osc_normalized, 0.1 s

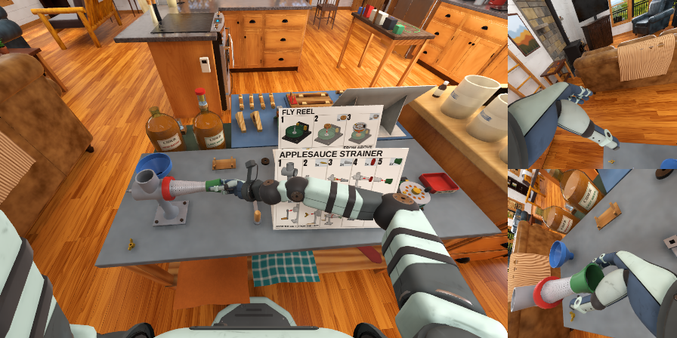R 483 130 166, -7 100 -2, 69 3 -72, 64, tips 13 1 104, 20 78 105, 5 78 105, -8 33 55. L 406 445 571, 40 28 -87, 57 -82 0, 81, tips 13 10 103, 18 -89 104, 3 -89 105, -11 -90 102. Base. Head 0 50. Camera 131 0 678, 64 0 -77, 0 -100 0

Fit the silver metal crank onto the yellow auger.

[0.003, -0.053, 0.000, 0.000, 0.000, 0.000, -0.61, 0.000, 0.000, 0.000, 0.000, 0.000, 0.000, 0.000, 0.000, 0.000, 0.000, 0.000, 0.000, 0.000, 0.003, -0.001, 0.000, 0.000, 0.000, -1.00, 0.000, 0.000, 0.000, 0.000, 0.000, 0.000, 0.000, 0.000, 0.000, 0.000, 0.000, 0.000, 0.000, 0.000, 0.000, 0.000, 0.000]
